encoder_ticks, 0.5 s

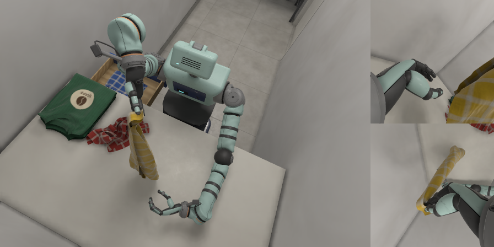R joints 144 25 -7 38 91 -126 -132, 585 -18 1451, 79 60 10, 8 7 -99, 0, tips 13 34 104, 18 41 105, 4 40 105. L joints 78 27 -9 44 142 -83 39, 698 71 1007, -41 -91 6, -91 41 0, 30, tips 12 -18 104, 18 -61 105, 3 -60 105. Torso joints 134. Base. Camera 787 141 1898, -45 -9 -89, -38 92 10
3689,2338,1965,2483,3089,619,548,0,13,34,104,18,41,105,4,40,105,2933,2358,1950,2546,3659,1109,2494,30,12,-18,104,18,-61,105,3,-60,105,134,0,0,2048

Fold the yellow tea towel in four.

3688,2338,1965,2485,3089,618,548,0,19,71,80,14,15,89,5,27,97,2922,2355,1943,2589,3641,1139,2509,22,12,-22,104,18,-57,105,3,-56,105,134,0,0,2048
